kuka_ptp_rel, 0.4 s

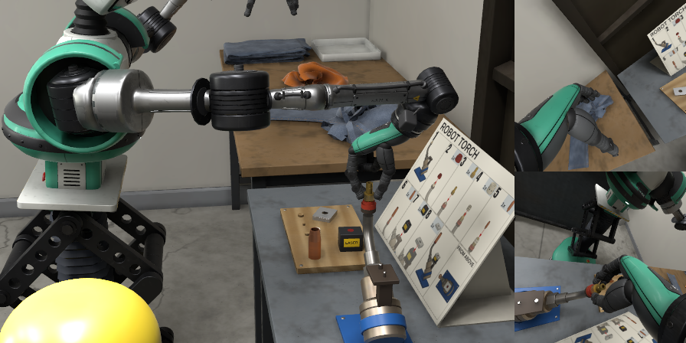R joints 102 29 -103 40 127 -115 -133, 537 -271 251, -1 -1 -100, -85 53 0, 14, tips 14 30 124, 24 59 126, 7 58 126, -10 40 66, -21 39 60. L joints 66 74 -12 107 79 -105 20, 433 401 463, 0 0 -100, -100 0 0, 96, tips 15 12 123, 21 -106 124, 4 -106 125, -13 -107 122, -28 -104 102. Torso joints 268. Base. Camera 243 -1446 777, 7 92 -38, 100 -9 -2

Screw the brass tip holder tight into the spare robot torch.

R: PTP_REL {A1 -0.06, A2 3.58, A3 1.42, A4 3.96, A5 2.09, A6 4.08, A7 9.09}
R: GRIP(0.0)
R: SET_thumb({thumb_x 0.4, thumb_y 8.0, thumb_z -2.4})
R: SET_index({index_x -0.3, index_y -4.4, index_z -1.3})
R: SET_middle({middle_x -0.4, middle_y -0.2, middle_z -1.5})
R: SET_ring({ring_x 0.0, ring_y 0.2, ring_z -2.5})
R: SET_little({little_x 1.0, little_y 0.0, little_z -3.1})
L: PTP_REL {A1 -0.13, A2 0.15, A3 0.15, A4 0.11, A5 0.14, A6 0.04, A7 0.04}
